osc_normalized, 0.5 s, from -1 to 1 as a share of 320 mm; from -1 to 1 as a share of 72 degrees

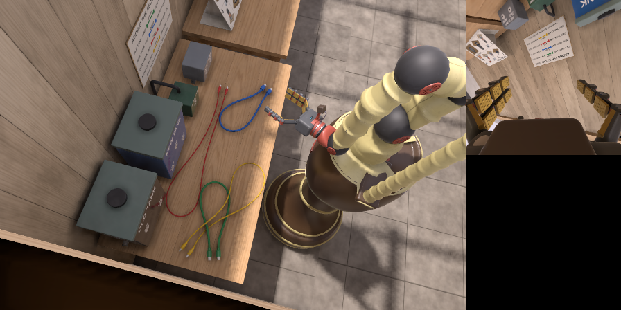R 420 14 438, 96 -29 -8, 29 91 30, 132. Base. Camera 347 668 1454, 11 -35 -93, -90 -43 5

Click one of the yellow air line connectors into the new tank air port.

[0.062, 0.395, -0.013, 0.047, 0.047, -0.095, -0.16, 0.000, 0.000, 0.000]
